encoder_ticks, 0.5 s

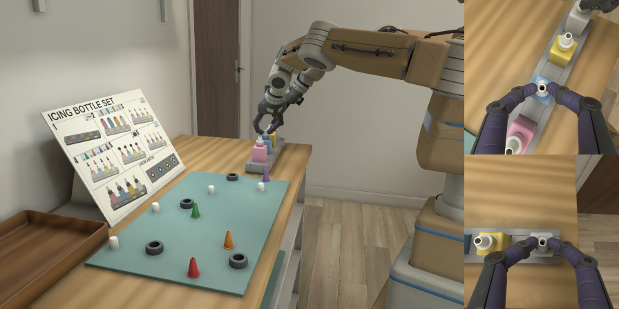R joints 103 8 -124 50 -39 11 -146, 669 -166 116, 53 18 -83, 34 -94 2, 11, tips 0 -13 146, 0 15 147. L joints 101 -5 -117 49 -41 13 -153, 608 1 116, 42 -35 -84, -64 -77 0, 12, tips 0 15 146, 0 -13 146. Torso joints 457. Base. Camera -44 1054 425, 57 -76 -30, -80 -60 0
3217,2144,633,2618,1603,2172,391,11,0,-13,146,0,15,147,3202,1991,712,2605,1577,2200,303,12,0,15,146,0,-13,146,457,0,0,2048

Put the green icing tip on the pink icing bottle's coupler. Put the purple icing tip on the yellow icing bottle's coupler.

3245,2148,640,2636,1580,2177,402,32,0,-25,146,0,24,147,3239,2000,724,2624,1550,2210,320,31,0,24,146,0,-24,146,457,0,0,2048
